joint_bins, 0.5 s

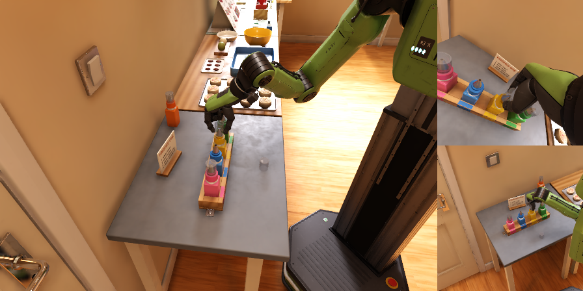R joints 6 26 123 -103 46, 459 -319 140, 0 0 -100, 74 -68 0, 13, tips 15 26 124, 15 64 125, 6 45 62, -10 43 56. Torso joints 768. Base. Camera 794 266 657, -38 -66 -65, -86 51 -2

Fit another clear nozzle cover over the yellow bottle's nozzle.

124 127 124 137 127 0 129 128 128 128 128 128 128 128 128 128 128 128 128 128 128 128
